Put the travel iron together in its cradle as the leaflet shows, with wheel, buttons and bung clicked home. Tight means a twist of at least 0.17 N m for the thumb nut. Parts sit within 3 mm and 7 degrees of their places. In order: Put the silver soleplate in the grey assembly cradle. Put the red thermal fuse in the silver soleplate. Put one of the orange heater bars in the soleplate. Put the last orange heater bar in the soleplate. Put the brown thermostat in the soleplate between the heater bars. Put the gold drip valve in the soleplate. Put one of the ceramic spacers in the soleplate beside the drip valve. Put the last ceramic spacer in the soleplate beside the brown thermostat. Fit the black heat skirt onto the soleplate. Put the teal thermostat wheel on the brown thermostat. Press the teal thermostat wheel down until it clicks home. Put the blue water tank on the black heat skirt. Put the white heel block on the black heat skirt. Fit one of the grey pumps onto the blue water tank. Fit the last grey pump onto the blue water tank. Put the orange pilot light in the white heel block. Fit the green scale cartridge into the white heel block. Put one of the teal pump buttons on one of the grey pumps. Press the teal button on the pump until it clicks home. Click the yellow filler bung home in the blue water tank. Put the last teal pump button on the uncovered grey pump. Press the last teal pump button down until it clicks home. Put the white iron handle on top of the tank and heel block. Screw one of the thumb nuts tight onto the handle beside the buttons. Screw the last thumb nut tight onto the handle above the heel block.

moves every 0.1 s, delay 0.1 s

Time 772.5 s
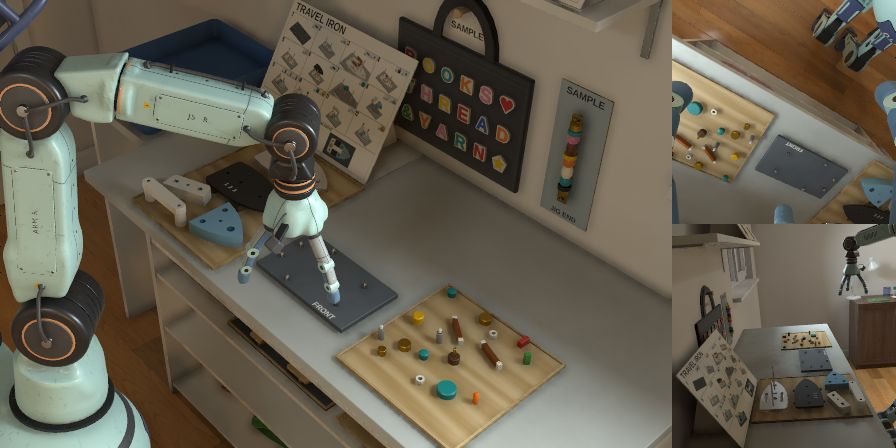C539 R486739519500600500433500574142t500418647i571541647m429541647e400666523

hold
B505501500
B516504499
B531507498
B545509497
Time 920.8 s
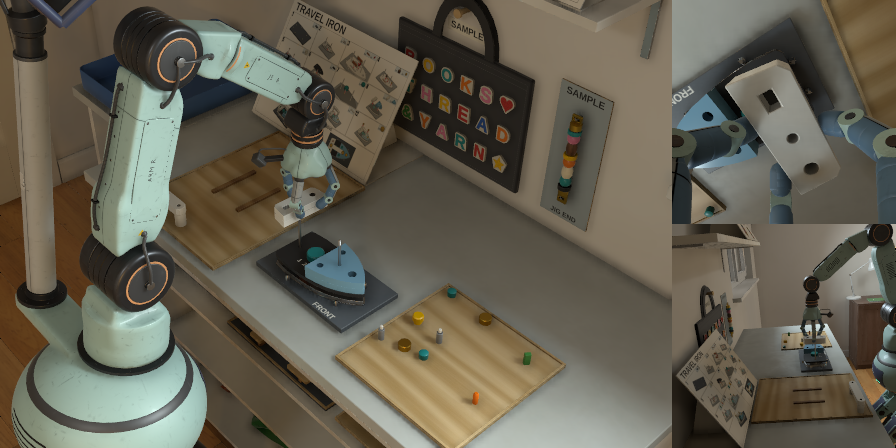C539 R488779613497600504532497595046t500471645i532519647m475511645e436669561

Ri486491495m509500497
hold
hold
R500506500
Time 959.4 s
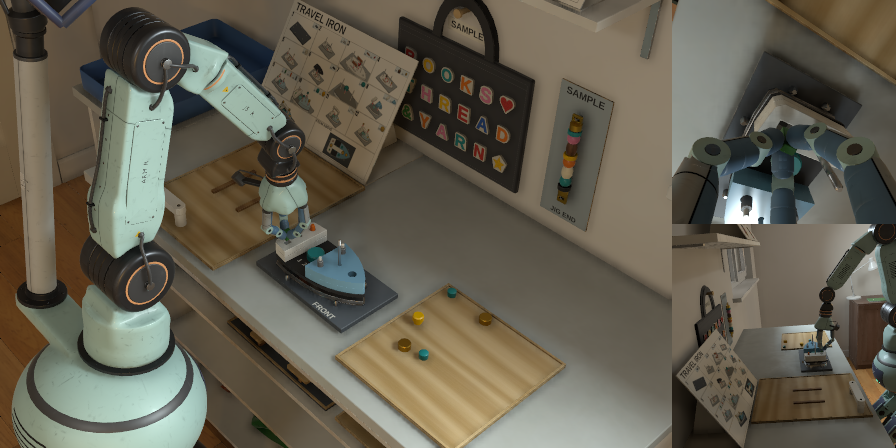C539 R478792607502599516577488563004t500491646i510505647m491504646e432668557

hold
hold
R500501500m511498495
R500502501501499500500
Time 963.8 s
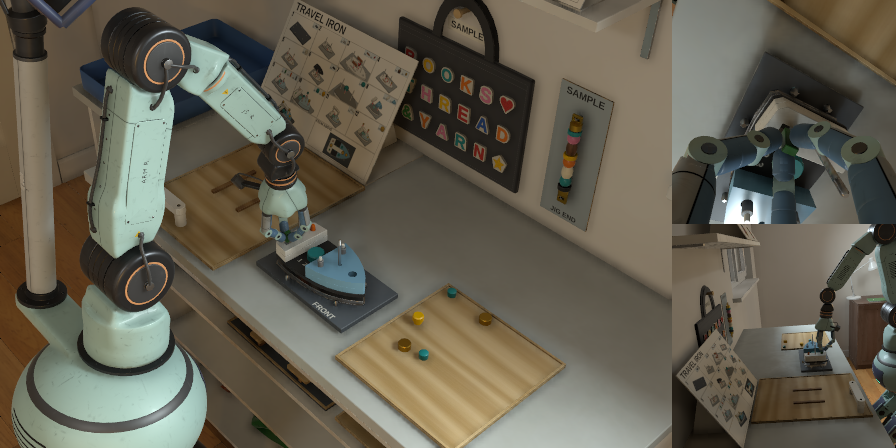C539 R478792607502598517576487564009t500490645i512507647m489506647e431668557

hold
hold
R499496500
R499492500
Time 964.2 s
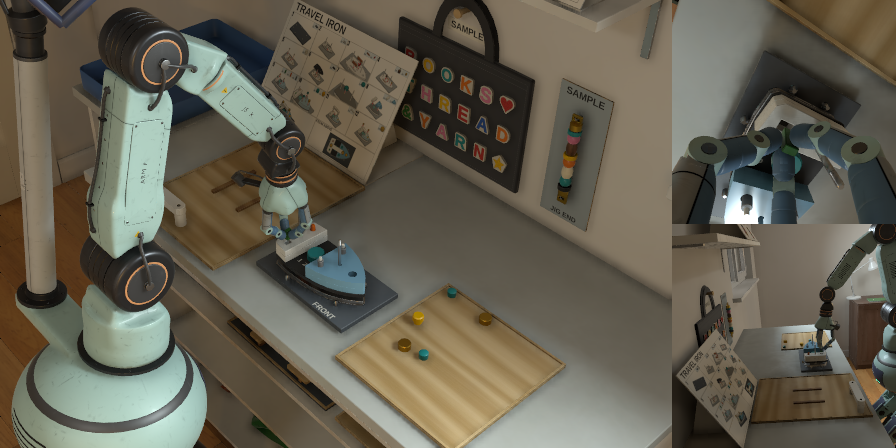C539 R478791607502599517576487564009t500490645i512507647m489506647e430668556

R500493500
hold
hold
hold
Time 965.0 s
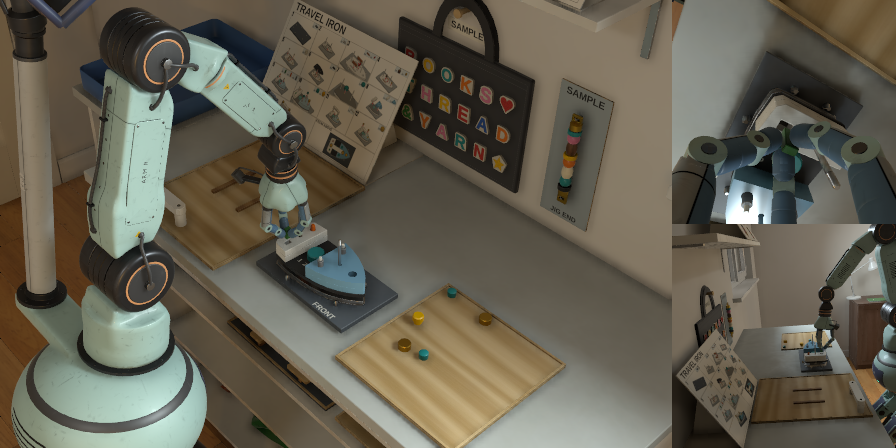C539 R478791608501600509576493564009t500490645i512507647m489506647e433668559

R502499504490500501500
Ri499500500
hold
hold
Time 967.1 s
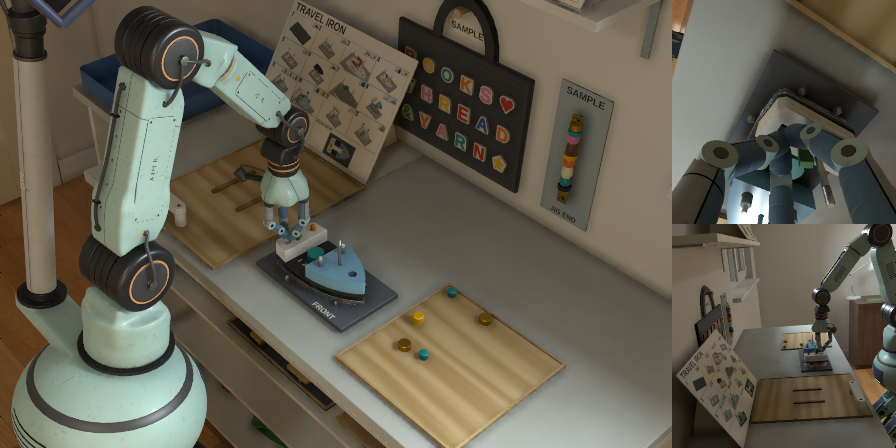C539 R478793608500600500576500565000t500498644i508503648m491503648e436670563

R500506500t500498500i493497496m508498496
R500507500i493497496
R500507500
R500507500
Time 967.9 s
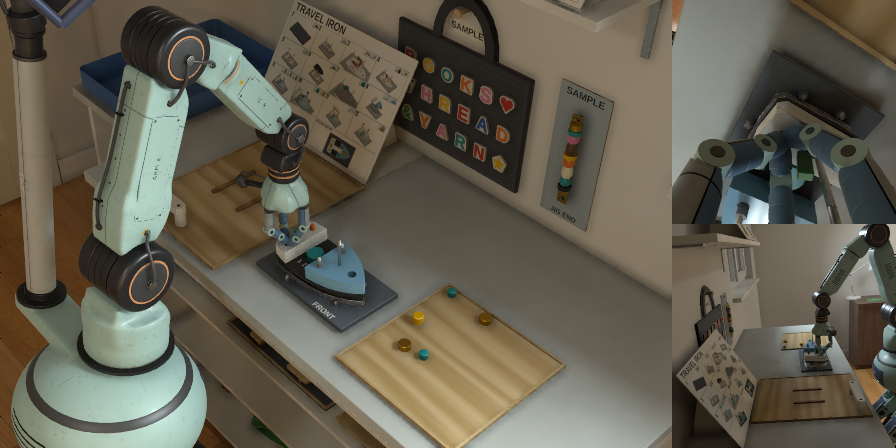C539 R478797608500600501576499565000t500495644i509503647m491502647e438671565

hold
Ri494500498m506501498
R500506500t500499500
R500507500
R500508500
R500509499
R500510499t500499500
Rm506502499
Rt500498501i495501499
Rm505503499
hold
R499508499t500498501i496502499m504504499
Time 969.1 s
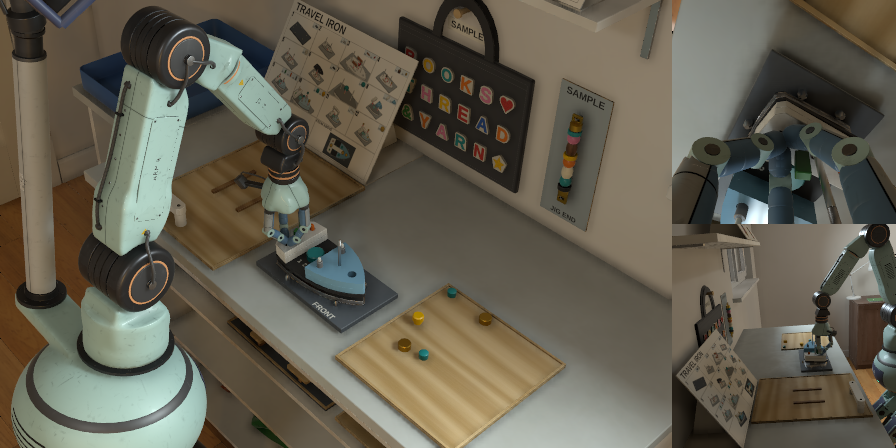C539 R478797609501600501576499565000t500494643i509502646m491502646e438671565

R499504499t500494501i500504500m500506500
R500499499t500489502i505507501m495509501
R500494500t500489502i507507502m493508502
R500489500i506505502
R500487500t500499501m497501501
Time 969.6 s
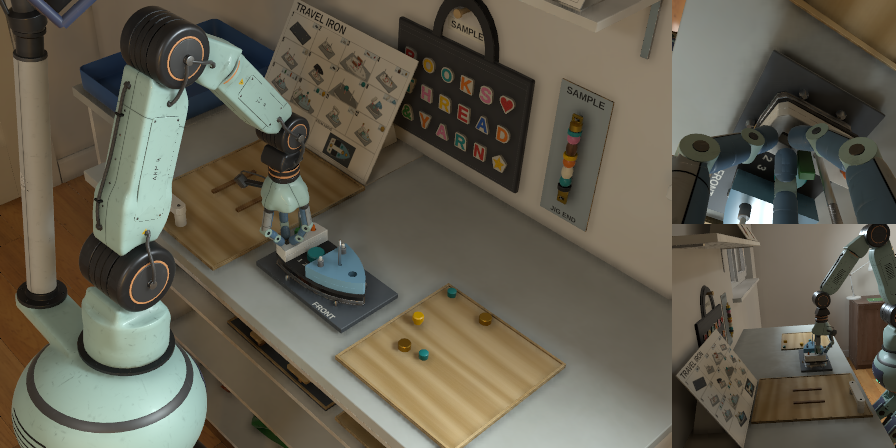C539 R478795608500600500576500565017t500483645i513509647m487510647e436670563

R501486501i500500499m500499500
R501486501t500502500i499499499
R501488501t500502500m502498499
R501494501i499499500
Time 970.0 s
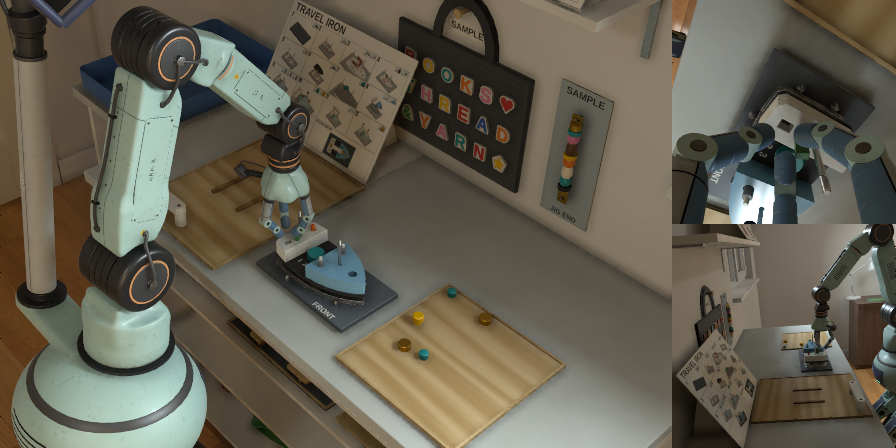C539 R478789609500600500576500565018t500484646i514509647m485510648e434669560

Ri499499500
R500500500i499499500
Rm501499500
R500499500500499500500t500497501i503501500m497501500
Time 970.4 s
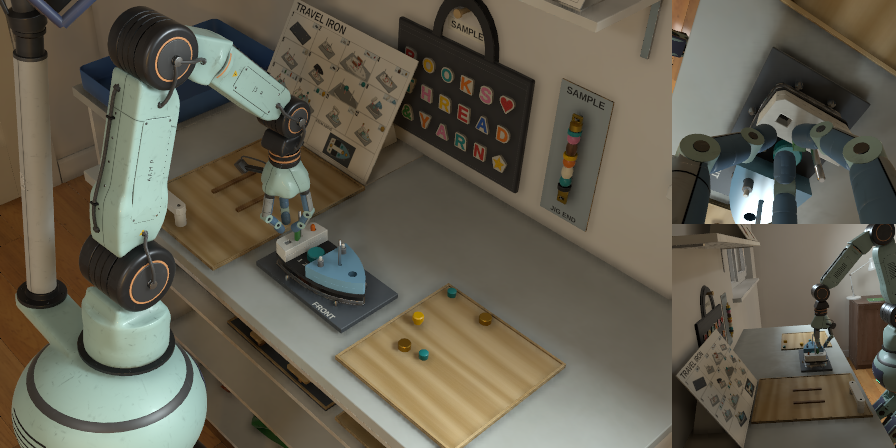C539 R479788609500600500576500565015t500485646i513508647m487508647e434669560

R501496500500497500500
R503493501500492500500
R506493502500484500500
R508495503500479499500
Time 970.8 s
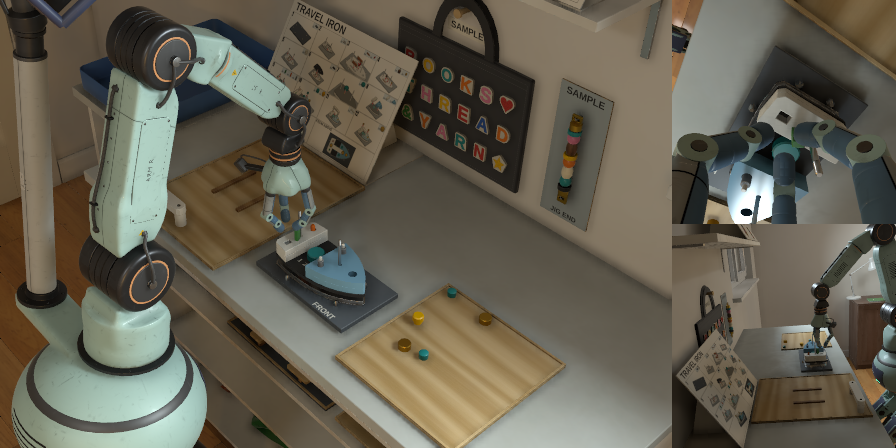C539 R480786609500600500567500574020t500482647i516509647m484509647e433669560

R508500502500478500500
R507503502500481500500
R505504501500488500500
R502504500500494500500
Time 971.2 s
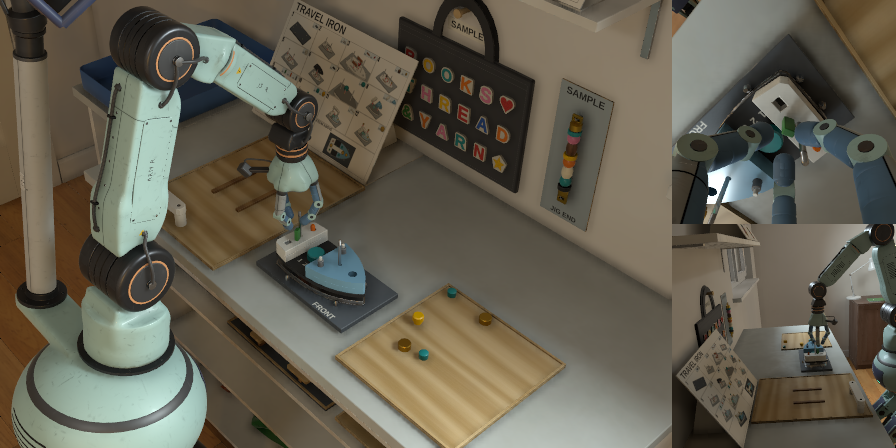C539 R483786610500600500546499589021t500482647i516509647m484510647e435669561

R501502500
hold
hold
R500506500500499500500
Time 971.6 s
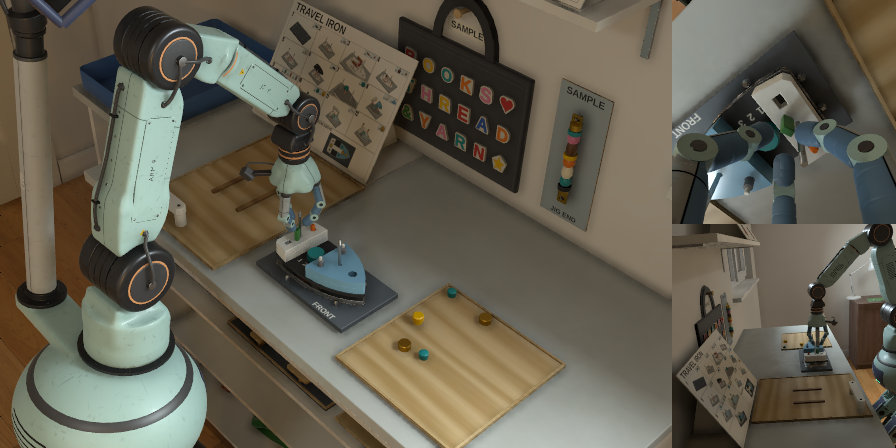C539 R483787610500600500543500590021t500482647i516509647m484510647e435669562

R500513500
R500516500500498500500
R500514500
R500508500500499499500
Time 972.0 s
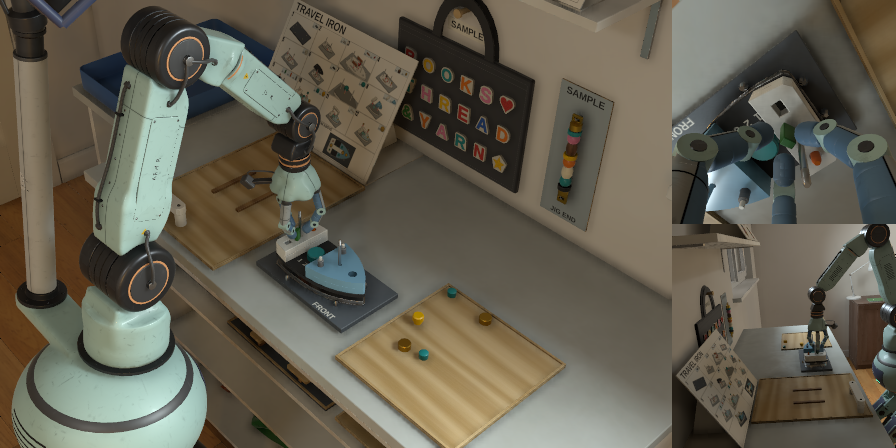C539 R483793610500600500541500591021t500482647i516509647m484510647e438671564

hold
hold
Rt500505500i495497500m505497500
hold
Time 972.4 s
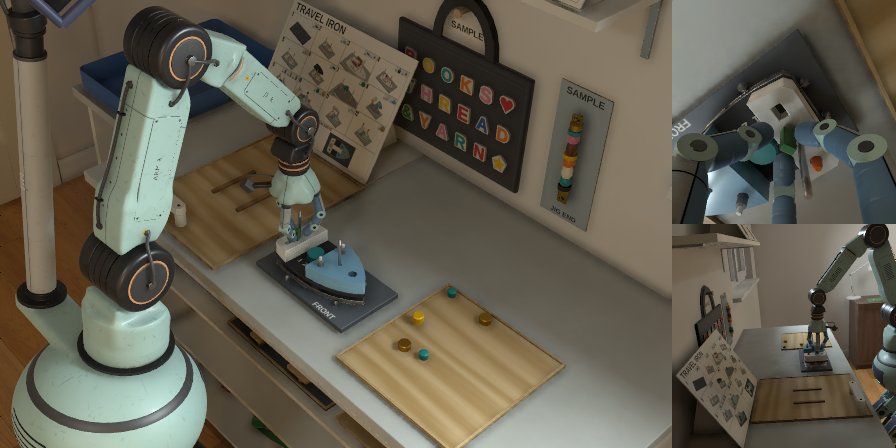C539 R483793610501600500541499591019t500483647i515509647m485509647e438671565

Rt500506500i495497500m505497500
Rt500506500i495497500m505497500
Rt500505500i495497500m505497500
Rt500506500i499499499m501499499
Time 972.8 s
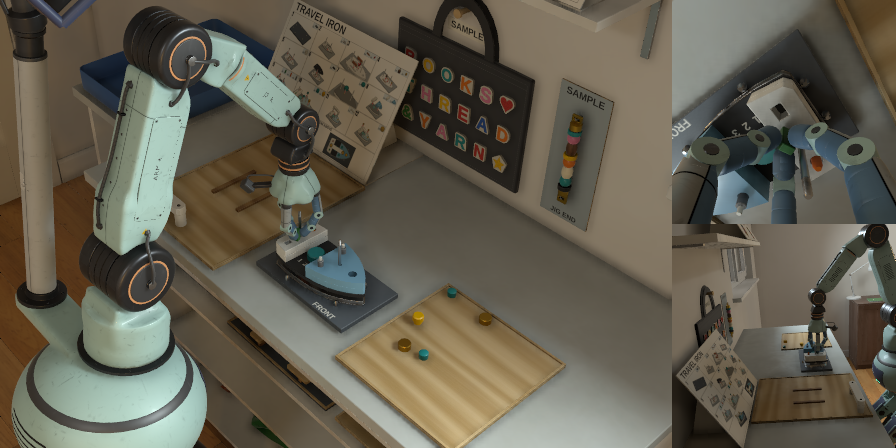C539 R483793610501600500541499591007t500490647i510506648m489506648e438671565

Rt500503498i495498497m505498497
Rt500505497i491495495m509495495
Rt500505496i489494494m511494494
hold
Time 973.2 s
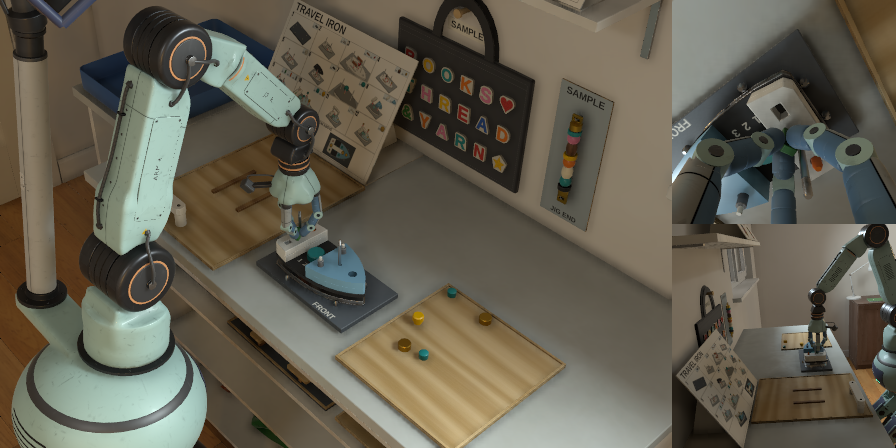C539 R483793610501600500541499591004t500492646i510505647m490505647e438671565

Ri490496495m510496495
hold
hold
R499497499501502500500
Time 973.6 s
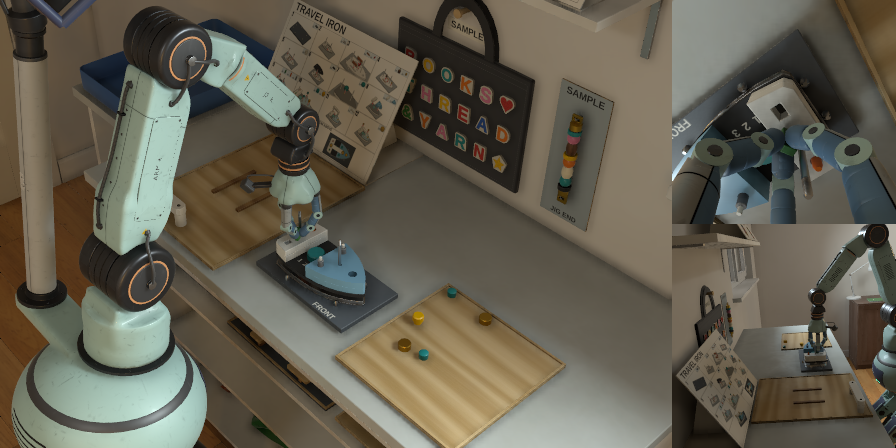C539 R483793610501600500541499591004t500492646i510504647m490505647e438671565

R497494499502507500500
R494493497505515501500
R492494495508521501500
R491498493509524501500
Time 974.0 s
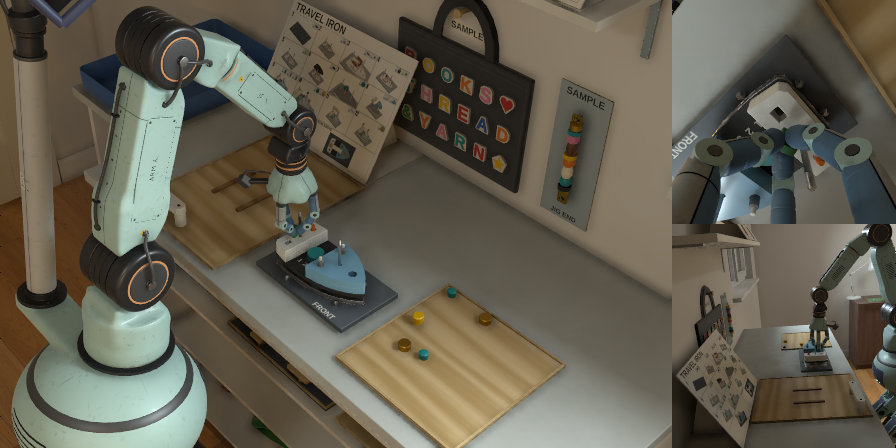C539 R480790609501600509562492578004t500492646i510504647m490505647e434669560

R491501494508524501500i489497495m511497495
R494504496506517501500
R497505498503509501500
R499503499
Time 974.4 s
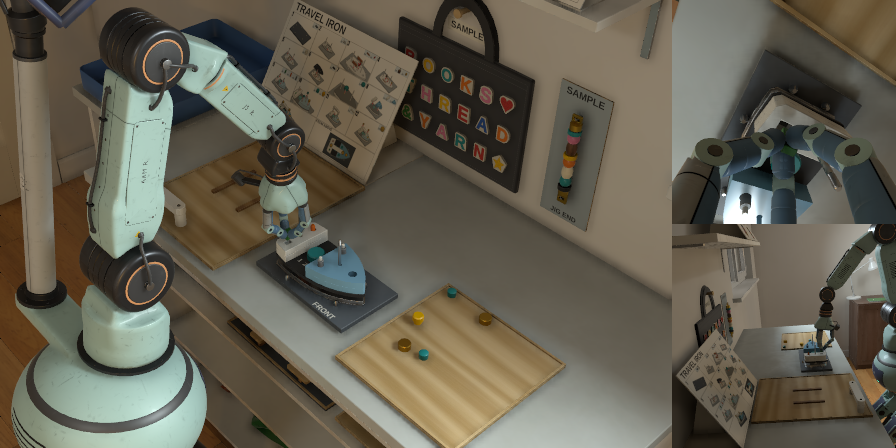C539 R478792607503599516577488562004t500492646i510505647m490505647e431668557

hold
hold
hold
R500502500501500499500
R499503501502500499500
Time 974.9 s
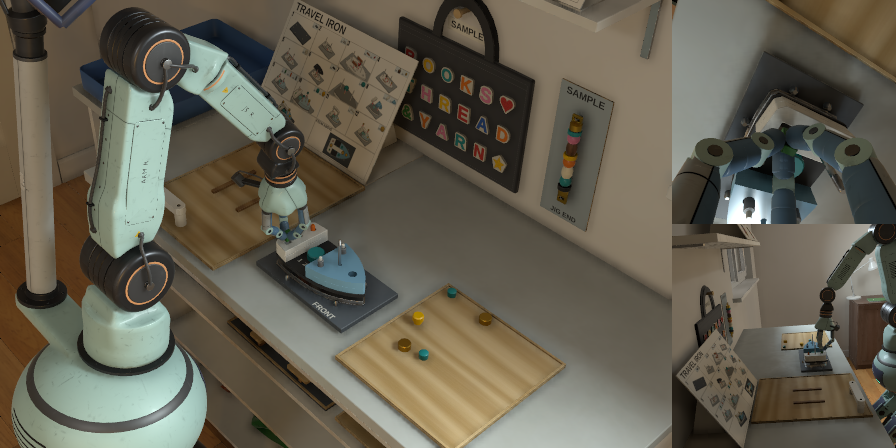C539 R478793607503599517577487562004t500492646i510505647m490505647e431668557

R499503501502500499500t500504498
R500502500
R500502500
R500501500
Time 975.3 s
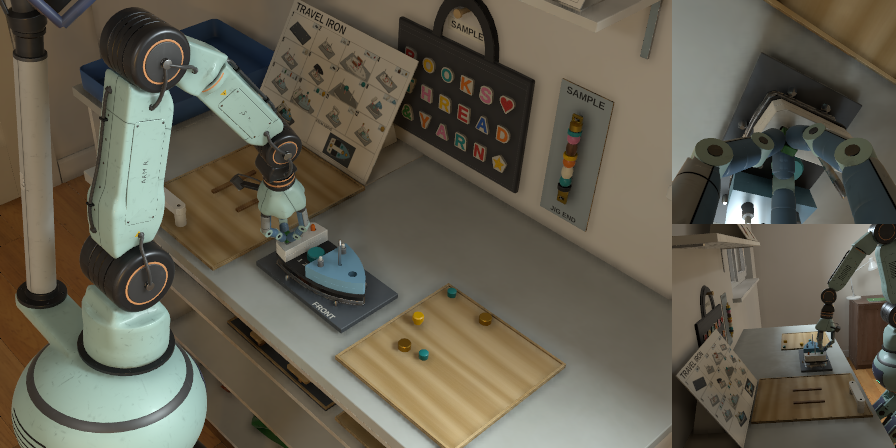C539 R478794608504598518577485562004t500492646i510505647m490505647e432668557

R500500499
R500500498
hold
R500500499
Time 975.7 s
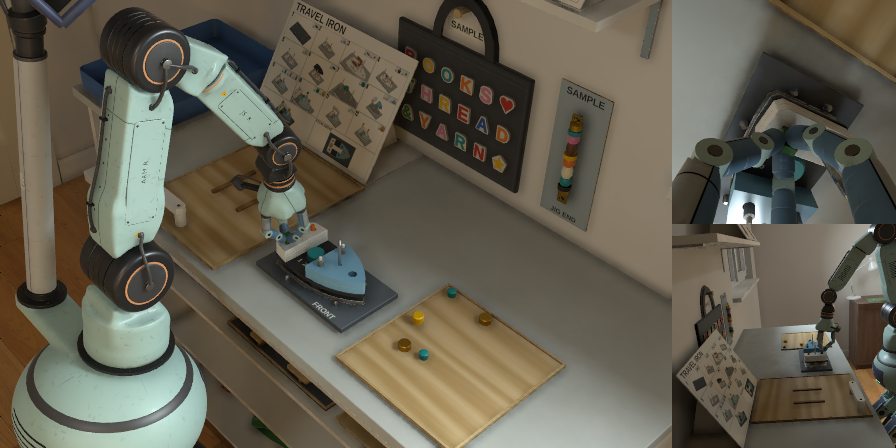C539 R478794607504598518577485562004t500492646i510505647m490505647e431668557

R500501500t500503498
hold
R500502501
R500503500t500503499i488497494
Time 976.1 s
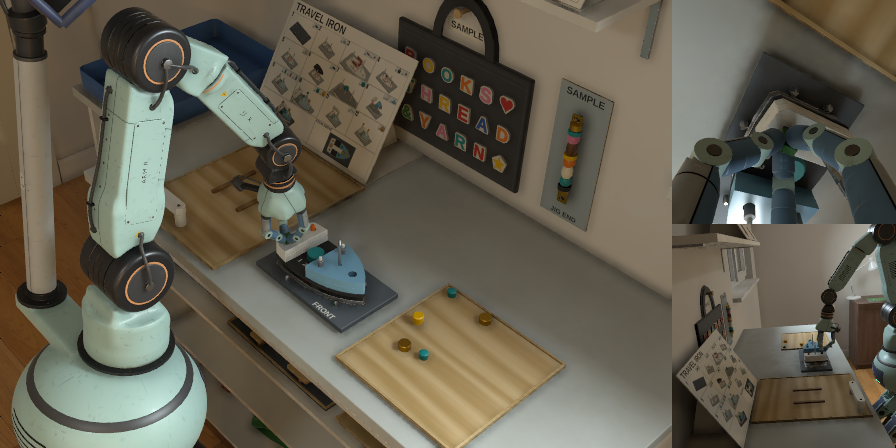C539 R478794607504598518577485562004t500492646i509505647m490505647e432668557

hold
R500501500
hold
hold
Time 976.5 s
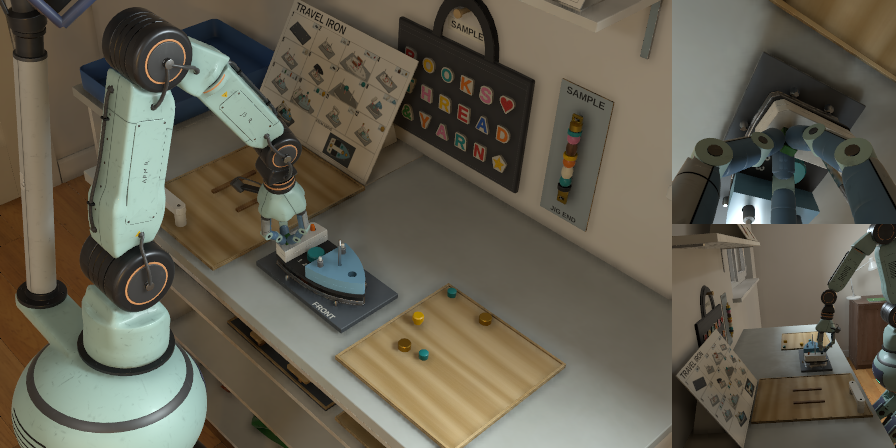C539 R478795607504598518577485562004t500492646i509505647m490505647e432668558

R500500501498500500500m512497494
R500500501496500500500
R499501502494500499500
R499501503493500499500
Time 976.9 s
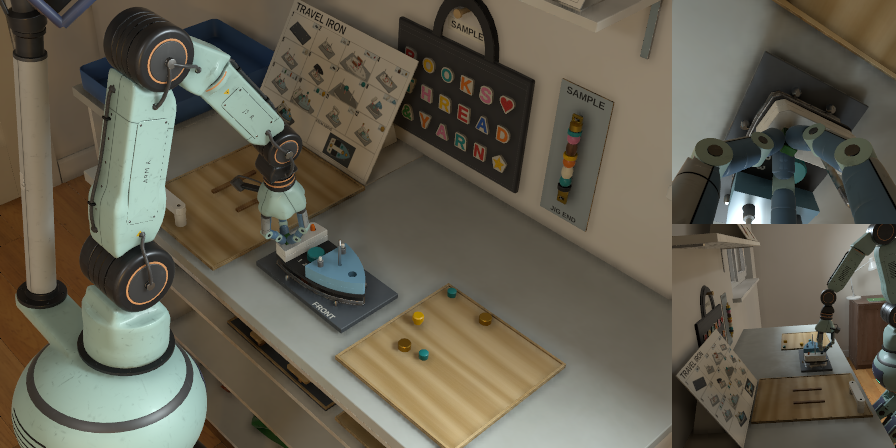C539 R478795607504599513577488562004t500492646i509505647m490505647e433668559

R500501503493500499500
R501502502494500499500
R501503502496500499500
R500503501t500502499i488498494
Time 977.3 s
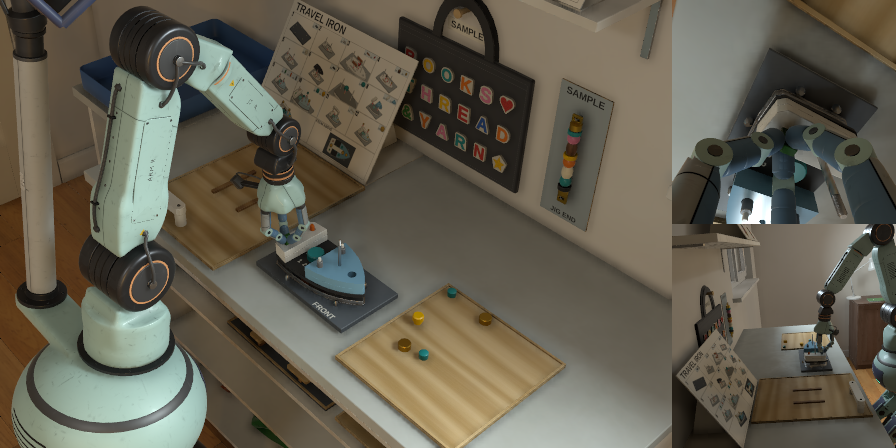C539 R478795608506600504577493563004t500492646i509505647m490505647e435669561

R500503500
hold
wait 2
Rt500501499i494499497m506499497
R500501500t500501500i499500500m501500500
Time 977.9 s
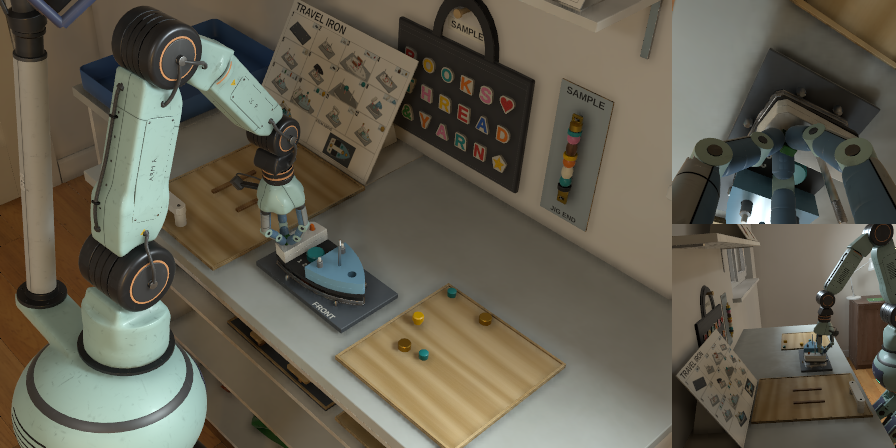C539 R478796608506600504577493563004t500492646i510505647m490505647e435669562

Rt500498500i502501500m498501500
Rt500496500i503502500m497502500
Rt500492500i505504500m495504500
Ri505504500m495504500
Ri503502500m498502500
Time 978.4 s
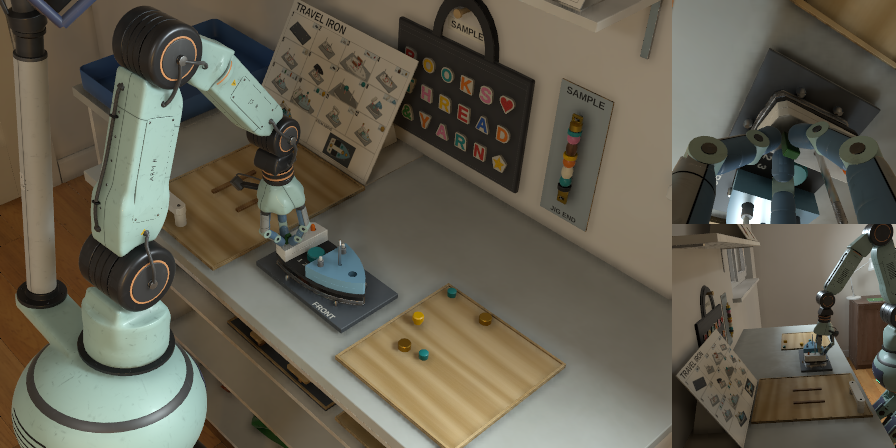C539 R478796608506600504577493563017t500485646i514508647m485508647e435669562

hold
hold
hold
R500494500
R500488500499501501500
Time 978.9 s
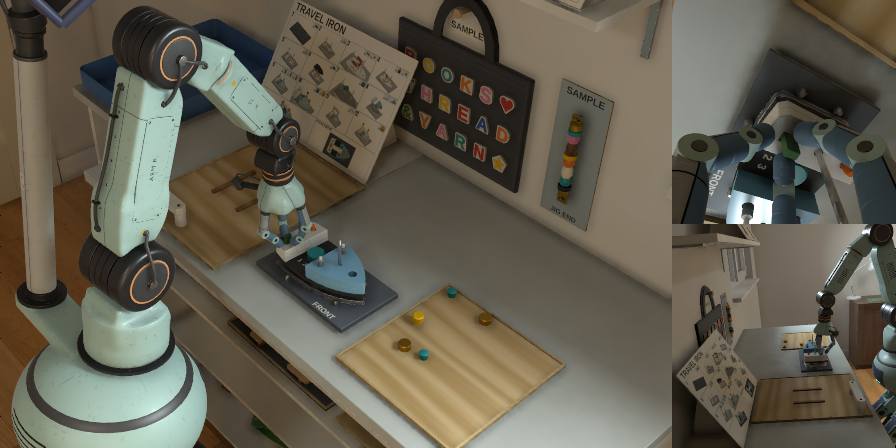C539 R478795608506600504577493563019t500483646i515509647m485509647e434669561

R502487502497501503500
R504490504496500505500
R504495503497500504500
hold
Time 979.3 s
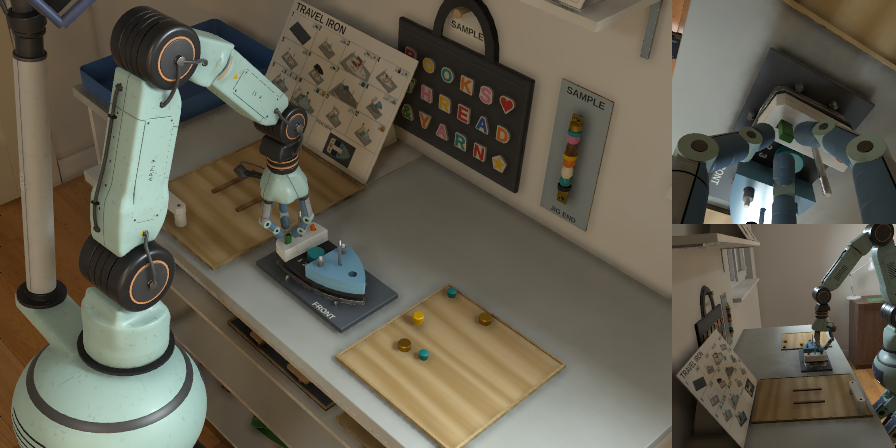C539 R479791609500600500578500562019t500483646i515509647m485509647e435669562

hold
hold
Rt500504501i495497500m505497500
hold
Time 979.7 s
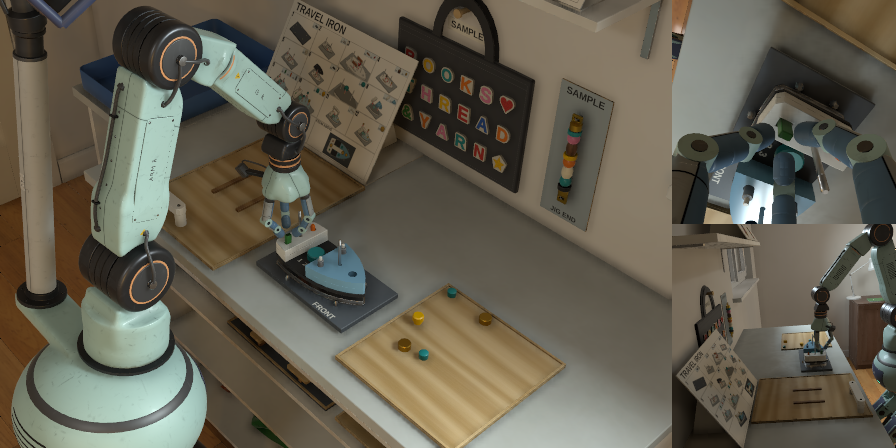C539 R479791609500600500578500563015t500485647i514508647m487508647e435670562

Rt500505500i495497500m505497500
Rt500506500i495497500m505497500
Rt500506500i495497500m505497500
Rt500506500i495497500m505497500
